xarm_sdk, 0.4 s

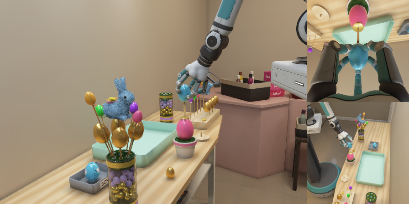R 454 -277 295, 46 -33 -82, 88 9 46, 51, tips 0 -32 146, 32 -10 146, 20 27 146, -20 29 146, -30 -9 147. Base. Camera 462 848 507, 12 -97 -22, -99 -11 -4
arm.set_servo_cartesian([453.7, -277.4, 295.2, 150.9, 19.3, 85.7])
arm.set_gripper_position(276)
arm.move_thumb(0.0, -31.9, 146.3)
arm.move_index(31.7, -9.9, 146.2)
arm.move_middle(19.8, 27.1, 146.4)
arm.move_ring(-20.2, 29.1, 146.4)
arm.move_little(-30.0, -9.3, 146.7)
base.move(0.0, 0.0, 0.0)

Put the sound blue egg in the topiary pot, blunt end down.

arm.set_servo_cartesian([453.6, -277.6, 250.2, 150.9, 19.3, 85.7])
arm.set_gripper_position(196)
arm.move_thumb(0.0, -21.1, 141.9)
arm.move_index(16.0, -5.6, 139.7)
arm.move_middle(9.1, 15.9, 140.4)
arm.move_ring(-10.5, 15.9, 140.4)
arm.move_little(-13.9, -2.7, 139.7)
